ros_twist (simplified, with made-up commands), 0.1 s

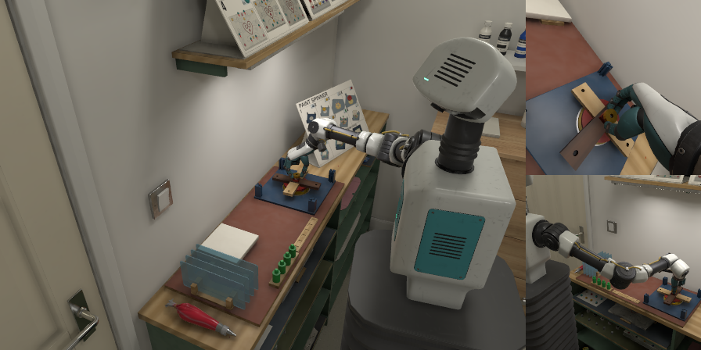R 420 -628 89, -1 0 -100, 97 22 -1, 22, tips 14 28 124, 24 65 125, 6 65 125, -10 40 64, -21 40 58. Base. Camera 139 734 970, 25 -81 -54, -96 -29 -1

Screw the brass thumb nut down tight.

twist: {linear: {x: -0.001, y: 0.007, z: 0.008}, angular: {x: -0.03, y: -0.06, z: -1.13}}
gripper: {position: 0.006}
thumb: {thumb_x: 0.000, thumb_y: 0.000, thumb_z: 0.000}
index: {index_x: 0.000, index_y: 0.000, index_z: 0.000}
middle: {middle_x: 0.000, middle_y: 0.000, middle_z: 0.000}
ring: {ring_x: 0.000, ring_y: 0.000, ring_z: -0.018}
little: {little_x: -0.004, little_y: 0.000, little_z: -0.013}
cmd_vel: {linear: {x: 0.000, y: 0.000}, angular: {z: 0.00}}
